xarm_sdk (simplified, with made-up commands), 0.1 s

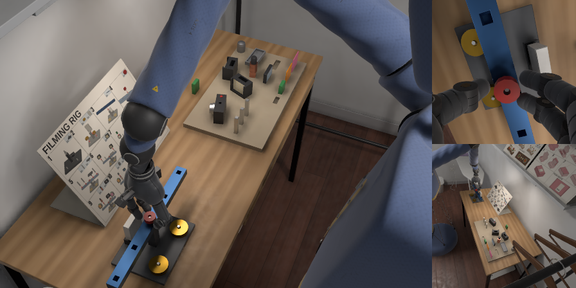R 584 170 146, 0 0 -100, 100 -4 0, 33, tips 0 -28 177, 15 27 178, -15 27 178. Base. Camera 21 590 1156, 43 -52 -73, -77 -64 0
arm.set_servo_cartesian([583.5, 170.0, 146.4, 180.0, 0.1, 87.8])
arm.set_gripper_position(186)
arm.move_thumb(0.0, -28.4, 176.6)
arm.move_index(15.2, 27.4, 177.9)
arm.move_middle(-15.2, 27.3, 178.0)
base.move(0.0, 0.0, 0.0)

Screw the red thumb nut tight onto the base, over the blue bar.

arm.set_servo_cartesian([583.8, 170.1, 145.9, 180.1, -0.1, 88.5])
arm.move_thumb(0.0, -28.4, 177.0)
arm.move_index(15.2, 26.7, 178.0)
arm.move_middle(-15.2, 27.9, 178.4)
base.move(-0.1, 0.1, 0.0)
